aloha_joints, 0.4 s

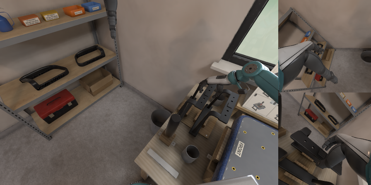R joints 39 58 -31 68 90 -63 -51, 507 -452 241, -1 -1 -100, 76 65 -1, 53, tips 15 13 124, 24 81 126, 6 81 125. L joints 125 9 -99 73 88 -78 64, 561 14 590, 0 0 -100, -100 0 0, 96, tips 15 12 123, 21 -106 124, 4 -106 125. Torso joints 391. Base. Camera 120 -11 745, 66 -9 -75, -14 -99 0
[2.185, 0.162, -1.736, 1.266, 1.528, -1.369, 1.117, 1.00, 0.015, 0.012, 0.123, 0.021, -0.106, 0.124, 0.004, -0.106, 0.125, 0.675, 1.011, -0.542, 1.194, 1.576, -1.092, -0.886, 0.55, 0.015, 0.013, 0.124, 0.024, 0.081, 0.126, 0.006, 0.081, 0.125, 0.391, 0.000, 0.000, 0.000]

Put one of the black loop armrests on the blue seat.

[2.185, 0.162, -1.736, 1.266, 1.528, -1.369, 1.117, 1.00, 0.015, 0.012, 0.123, 0.021, -0.106, 0.124, 0.004, -0.106, 0.125, 0.670, 0.996, -0.547, 1.176, 1.566, -1.079, -0.900, 0.55, 0.015, 0.013, 0.124, 0.024, 0.081, 0.126, 0.006, 0.081, 0.125, 0.391, 0.000, 0.000, 0.000]
